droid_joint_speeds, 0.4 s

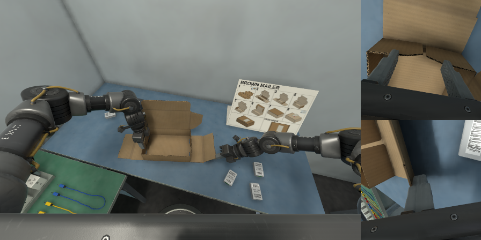R joints 60 48 -109 99 -19 3 -48, 422 -187 37, 7 66 -75, -4 -75 -66, 0. L joints 76 25 -106 89 -69 -12 60, 502 202 80, -1 1 -100, 100 -6 -1, 69. Torso joints 861. Base. Head 0 52. Camera 121 -1 751, 62 0 -79, 0 -100 0

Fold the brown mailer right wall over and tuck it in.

[-0.08, -0.11, 0.04, -0.09, 0.10, -0.11, -0.01, 1.00, 0.00, 0.00, 0.00, -0.02, 0.01, 0.01, -0.02, 0.36, 0.000, 0.000, 0.000, -0.002, 0.00, 0.00]
